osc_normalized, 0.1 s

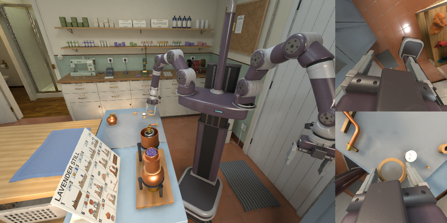R -16 -545 911, 29 0 -96, 0 -100 0, 78. L 330 457 1116, 0 0 -100, 0 -100 0, 94. Base. Camera 966 200 1585, -76 -44 -48, -50 86 1

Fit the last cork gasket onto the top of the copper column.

[0.124, -0.044, 0.046, 0.009, 0.014, 0.019, -0.46, 0.000, 0.000, 0.000, 0.000, 0.000, 0.000, -1.00, 0.000, 0.000, 0.000]
